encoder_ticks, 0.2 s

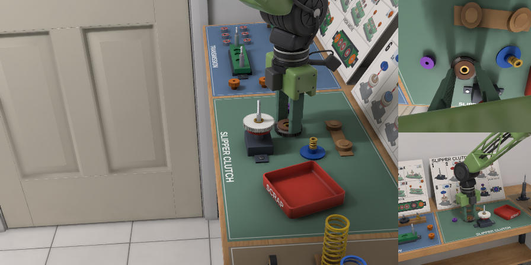R joints -8 54 73 0 53 -165, 1032 136 11, 0 0 -100, -12 -99 0, 41. Torso joints 568. Camera 512 -548 534, 36 77 -53, 89 -46 -6
1957,2665,2879,2047,2647,170,41,568

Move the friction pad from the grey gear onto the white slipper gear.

1957,2659,2876,2047,2656,170,28,568
